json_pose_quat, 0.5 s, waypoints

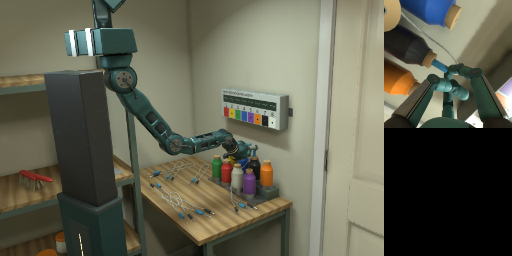R 699 -235 225, 96 -21 -19, 18 -4 98, 15, tips 0 29 106, 8 5 150, -7 4 150. Base. Camera -727 -948 755, 77 59 -25, 60 -80 -5
{"arm": {"position": [0.699, -0.235, 0.225], "rotation": [0.495, 0.600, 0.484, 0.400], "gripper": 0.015, "thumb": [0.000, 0.029, 0.106], "index": [0.008, 0.005, 0.150], "middle": [-0.007, 0.004, 0.150]}, "base": [0.000, 0.000, 0.000]}

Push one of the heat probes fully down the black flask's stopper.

{"arm": {"position": [0.700, -0.235, 0.226], "rotation": [0.494, 0.600, 0.486, 0.399], "gripper": 0.028, "index": [0.018, 0.010, 0.149], "middle": [-0.018, 0.010, 0.148]}}
